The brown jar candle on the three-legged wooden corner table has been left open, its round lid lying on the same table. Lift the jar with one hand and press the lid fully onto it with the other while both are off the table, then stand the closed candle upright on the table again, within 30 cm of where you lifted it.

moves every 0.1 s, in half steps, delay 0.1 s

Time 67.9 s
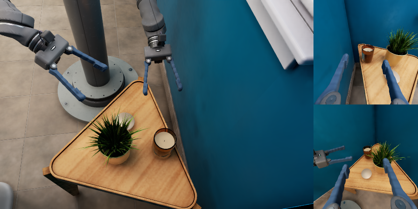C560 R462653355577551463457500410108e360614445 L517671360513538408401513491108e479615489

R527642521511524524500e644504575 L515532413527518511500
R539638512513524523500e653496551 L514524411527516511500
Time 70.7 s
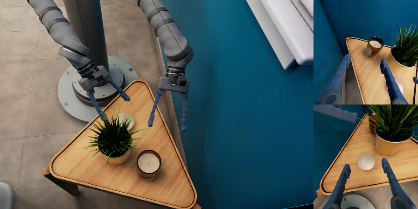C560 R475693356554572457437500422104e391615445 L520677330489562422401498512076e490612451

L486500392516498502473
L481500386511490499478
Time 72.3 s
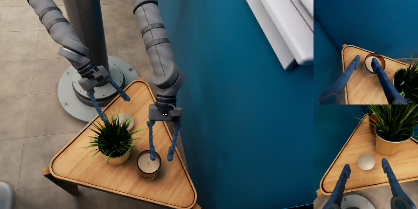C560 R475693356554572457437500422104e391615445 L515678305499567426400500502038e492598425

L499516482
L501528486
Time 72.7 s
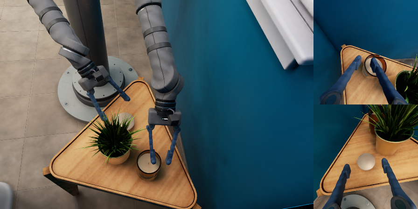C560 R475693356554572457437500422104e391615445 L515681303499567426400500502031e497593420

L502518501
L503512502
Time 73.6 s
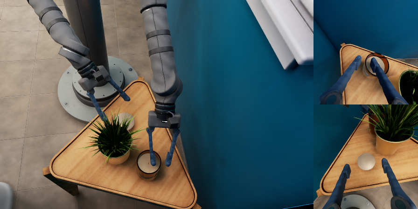C560 R475693356554572457437500422104e391615445 L515684303499567426400500502030e501590416

hold
hold
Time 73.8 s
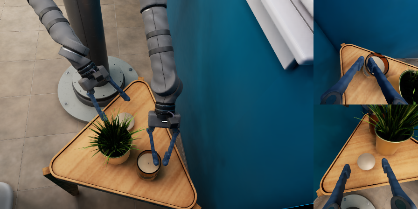C560 R475693356554572457437500422104e391615445 L515684303499567426400500502003e501590416

hold
hold
L501500498
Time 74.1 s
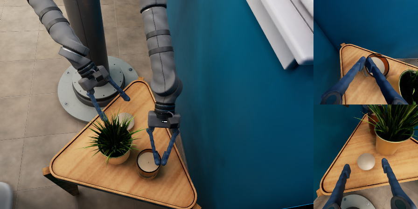C560 R475693356554572457437500422104e391615445 L515684303499567426400500502002e501590416

hold
hold
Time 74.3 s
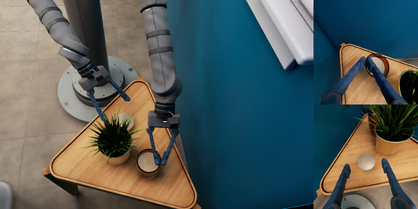C560 R475693356554572457437500422104e391615445 L515684303499567426400500502002e501589416

L500500500
hold
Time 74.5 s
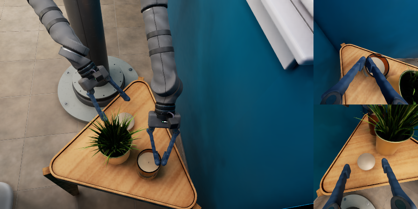C560 R475693356554572457437500422104e391615445 L515684303499567426400500502002e501589416

hold
hold
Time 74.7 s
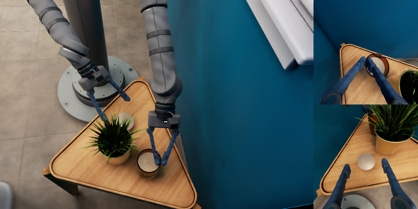C560 R475693356554572457437500422104e391615445 L515684303499567426400500502002e501589416

L504500511500502500500
L512500527500506500500
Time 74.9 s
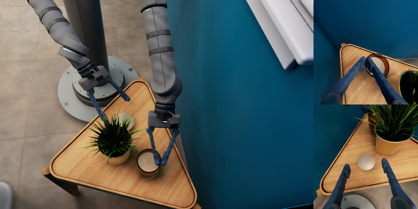C560 R475693356554572457437500422104e391615445 L515684303499567426400500502002e501590416

L521500557500508500500
L529500586500512500500e473588616
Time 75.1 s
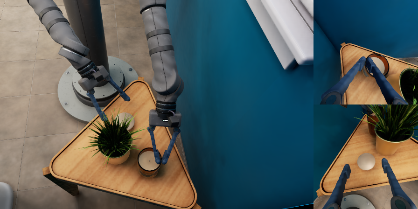C560 R475693356554572457437500422104e391615445 L517684306497567426400500504002e499595422

L533498607500512500500e478586628
L532498614498514499500
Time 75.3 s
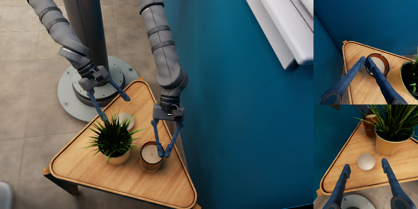C560 R475693356554572457437500422104e391615445 L520684314495568426400500507002e496603432

L525498601498514499500
L520498582498512499500
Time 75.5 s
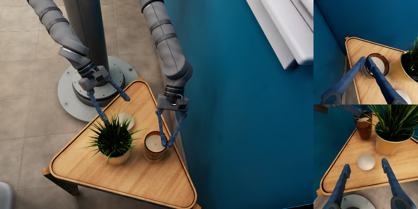C560 R475693356554572457437500422104e391615445 L522683323492567427401500510002e496608441

L515500558500510500500
L510500539500508500500
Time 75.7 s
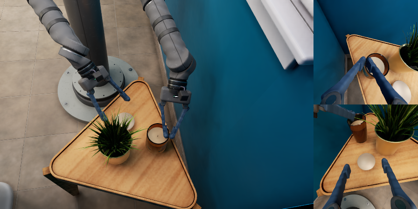C560 R475693356554572457437500422104e391615445 L523683328490567427401500513002e496610446

L507500523
L504500514500504500524
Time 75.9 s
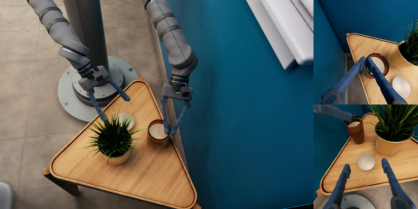C560 R475693356554572457437500422104e391615445 L524683330489567427401500515002e496611448

hold
hold
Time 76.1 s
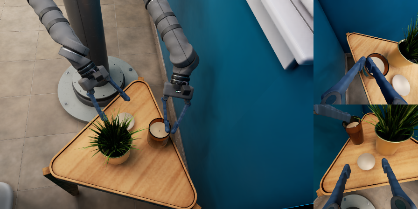C560 R475693356554572457437500422104e391615445 L524683331488567427401500516002e497611449

hold
hold
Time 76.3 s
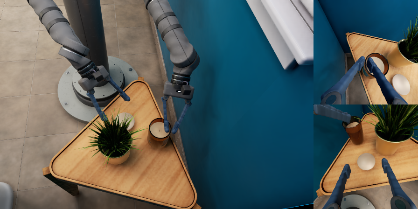C560 R475693356554572457437500422104e391615445 L524683331488567427401500516030e497611449

hold
L500498500
L500484500
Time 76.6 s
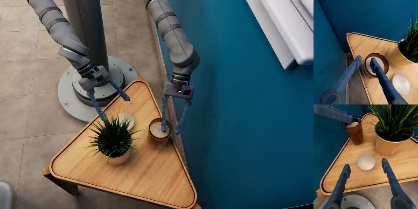C560 R475693356554572457437500422104e391615445 L524683331488567427401500516030e497611449

L500470500
L500456500
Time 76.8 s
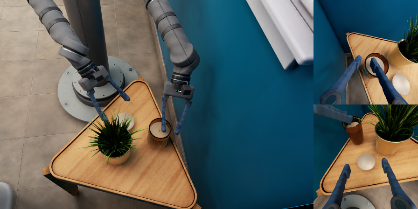C560 R475693356554572457437500422104e391615445 L524682331488567427401500516030e496611450

L500456500
L500466500
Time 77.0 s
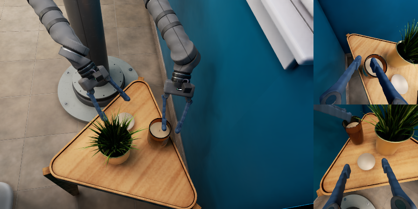C560 R475693356554572457437500422104e391615445 L524679331488567427401500516030e495611451

hold
hold
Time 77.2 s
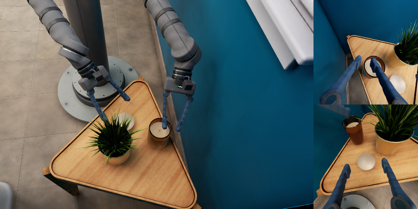C560 R475693356554572457437500422104e391615445 L524676331488567427401500516030e494612451

hold
hold
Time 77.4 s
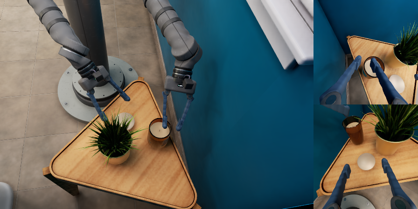C560 R475693356554572457437500422104e391615445 L524675331488567427401500516030e494612451

R500500500498498499500 L492498507497498500512
R500502503497496500500 L482500516492496501540
R499502502496494499500e497500500 L468504538483496502540
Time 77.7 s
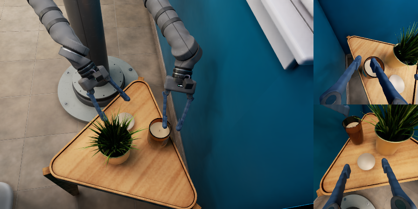C560 R475693356554572457437500422104e391615445 L524675332489567426401500515030e493612452

R499500502e500500503 L458510553478496503540
R500500500500498500500 L463510560478498503540
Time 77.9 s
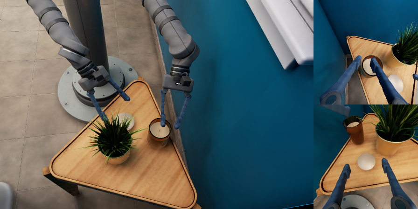C560 R475693356555571457439499421104e391615445 L521676335489563424401500514043e490614458

R501500498503502500500 L471510553480498502540
R504500498503504500500e504500498 L485506539488500503535
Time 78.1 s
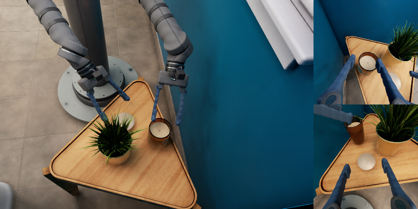C560 R475693356555571457439499421104e391615445 L518676340489558420401500513070e488615465

R504500498502504501500e501500496 L491504524
Re498500496 L497500510
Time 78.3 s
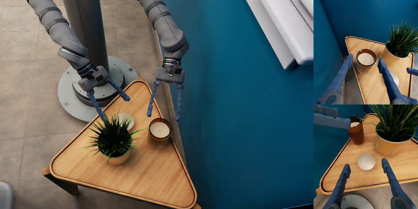C560 R475693356555572457438500421104e391615445 L517677343489556418401500513105e487616468

hold
hold
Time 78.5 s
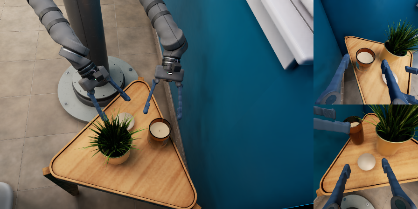C560 R476693356554572457438500422104e391615444 L517677344489555417401500514105e487616468

hold
L500500500498500499500
hold
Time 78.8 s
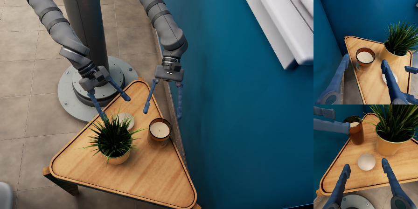C560 R476693356554572457438500422104e391615444 L516677344488555417401500514105e488616468

hold
hold
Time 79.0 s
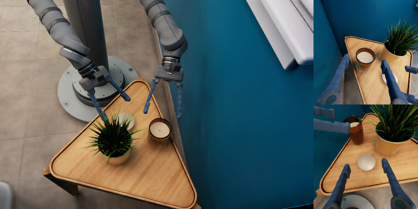C560 R476693356554572457438500422104e391615444 L517677344489555417401500514105e488616468

hold
R504508495 L499514494
R512518491500500500497 L500530484500500500497
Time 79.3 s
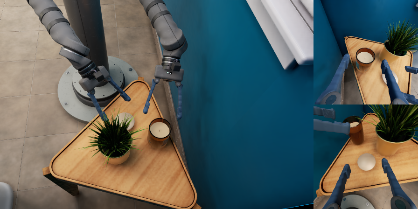C560 R476693356554572457438500422104e391615444 L516677344489555417401500514105e488616468

R525534481e516500454 L496558469
R534546473500500500495e525496436 L496580456500500500495
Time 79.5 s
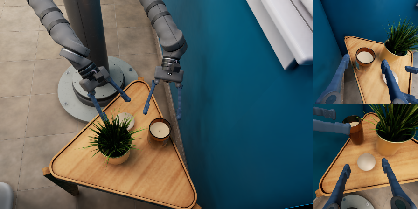C560 R476694355554572456438500422104e392615442 L516680342489555417401500514105e489615466

R538552468e528494423 L496590451
R535550472e529490421 L496586451
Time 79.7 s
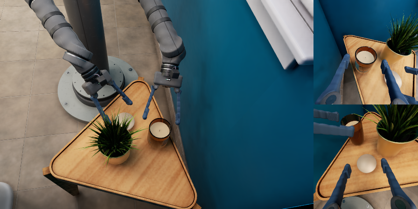C560 R479698353554572456437500422099e395615436 L516686339488554417401500514100e493614459

R527540478e523490435 L495568461
R517530485 L496548469
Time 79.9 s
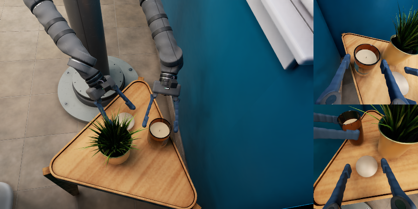C560 R482702350554572456437500422099e397614430 L516693335488554417401500514100e496612451

R509518492 L496528482
R505512497 L497516488
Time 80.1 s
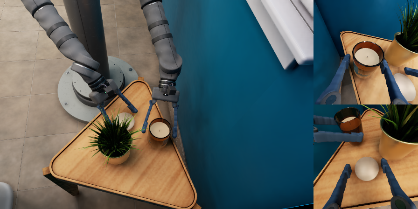C560 R484705349554572456438500422099e398613427 L515697332489554417401500514100e497610446

hold
R501502498
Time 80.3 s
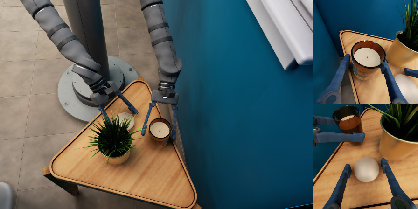C560 R484706349554572456438500422099e399613426 L515698332489554417401500514100e498609445

hold
R500500500500500500460 L500500500502500501460
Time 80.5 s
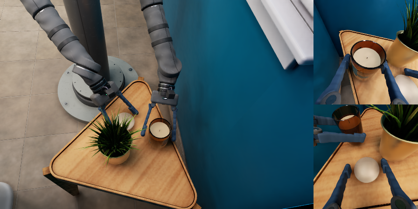C560 R484706349554572456438500422099e399613426 L515698331489554417401500514100e498609444

R500500500500500500460 L500500500500500500460
R500500500500500500460 L500500500500500500460
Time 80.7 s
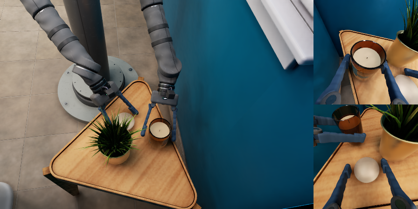C560 R484706349554572456438500422099e399613426 L515698331489555417401500514100e498609444

hold
hold
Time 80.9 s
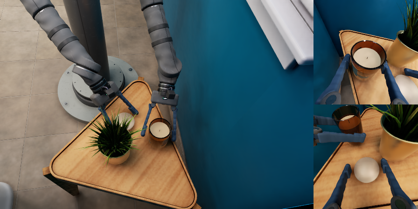C560 R484706349554572456438500422099e399613426 L515698331489555417401500514095e498609444

L500500500500500500460
L500500500500500500490
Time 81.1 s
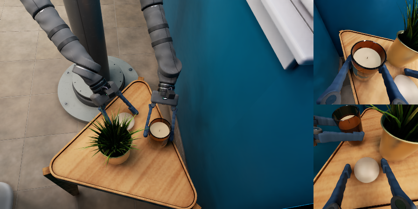C560 R484706349554572456438500422099e399613426 L515698331489555417401500514079e498609444

R500500500500500500460 L500500500500500500490
R500500500500500500490 L500500500500500500490
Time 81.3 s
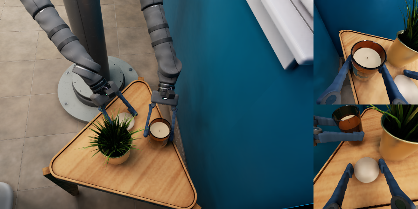C560 R484706349554572456438500422081e399613426 L515698331489555417401500514079e498609444

R500500500500500500490
R500500500500502500490
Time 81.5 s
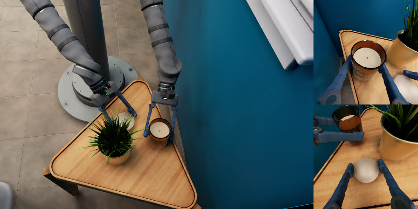C560 R484706349554572456438500422080e399613426 L515698331489555417401500514079e498609444

hold
hold
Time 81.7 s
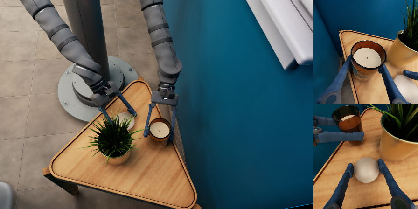C560 R484706349554572456437500422080e399613426 L515698331489555417401500514079e498609444

hold
hold
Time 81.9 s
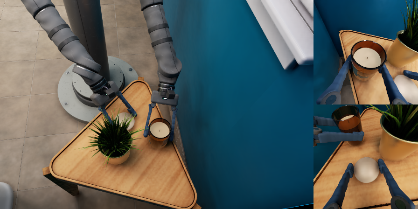C560 R484706349554572456437500422080e399613426 L515698331489555417401500514079e498609444

hold
hold
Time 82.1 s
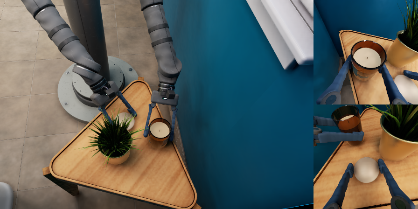C560 R484706349554572456437500422080e399613426 L515698331489555417401500514079e498609444

R493490505500494500500 L497494500500506500500
R486478512500488500500 L490486503500512500500
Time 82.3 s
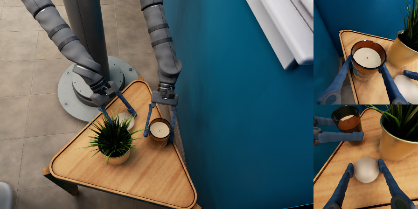C560 R484706349554572456437500422080e399613426 L515698331489555417401500514079e498609444

R473450525500476500500e431516527 L477472510500524500500
R466426540501466498500e421518545 L465462518500532500500
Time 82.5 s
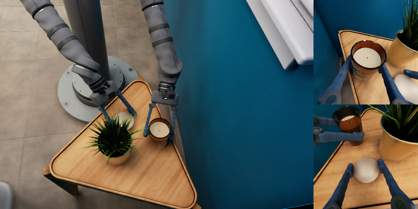C560 R483704350555572458440499420080e394614428 L514697332486555418401500517079e499609446

R463400550501458498500e424514558 L453462534500540500500
R466386552501454498500e420510544 L442464551500544500500
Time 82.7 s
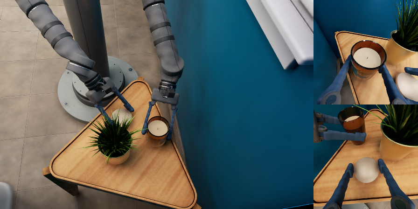C560 R480698353558572463447500415080e388616433 L511694333478555419403500526079e499611450

R470376551500452497500 L431468562499546502500
R474374546498452499500 L423472572499546502500
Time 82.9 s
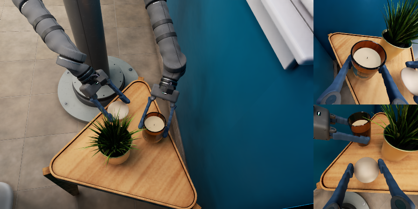C560 R477689357562572471458500409080e382616436 L507692337469555423407500538079e500612454

R479374542501450498500 L417472577499548502500
R484376536501450498500 L411470580499548502500
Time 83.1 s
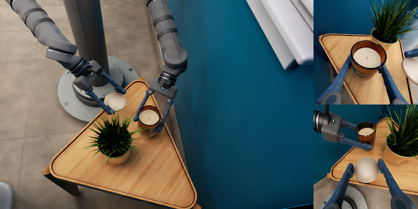C560 R475679361566572478470499405080e376616435 L500690343459555427413500549079e500613459

R486386527501450498500 L406462581499548502500
R488396516500450500500 L401454577499548502500
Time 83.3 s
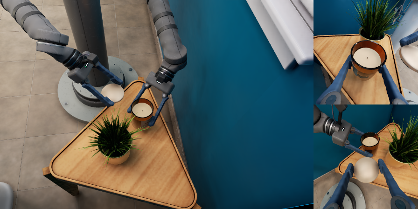C560 R474669364568572487483499402080e371616431 L494688349450555433420500560079e500614464

R490414503500452500500 L404446567499546502500
R491432493502456501500 L410440554499542502500
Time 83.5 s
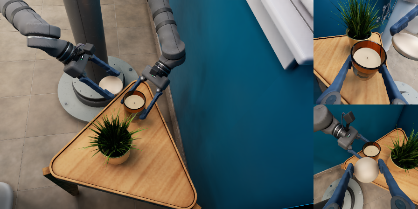C560 R473661365569572496496499400080e368615424 L486684356442555440428500570079e501615469

R493456487503466500500 L430446537499534502500
R496474486503476500500 L451458523499524502500
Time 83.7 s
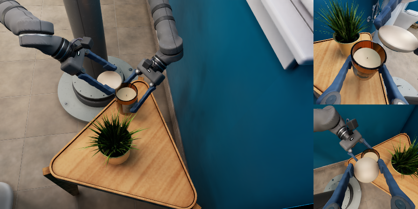C560 R472655364569572505508499400080e366613417 L479680360436555447436500577079e501615471

L474474510
hold
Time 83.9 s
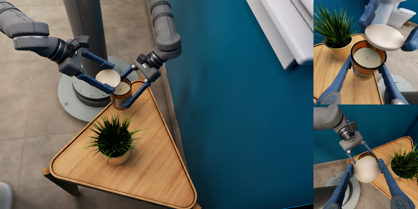C560 R472653363569572510514500401080e366613414 L475677362432555451442500581079e502615471

hold
hold
